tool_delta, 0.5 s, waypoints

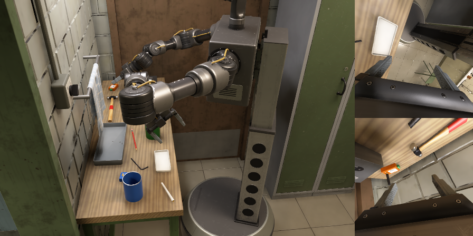R -351 858 1662, -78 62 11, -26 -15 -96, 91. L -33 800 1074, 53 84 13, 80 -54 27, 110. Base. Camera 971, 0 56 83, 100 1 0

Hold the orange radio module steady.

R491426545514509490500 L500500500 B500500500
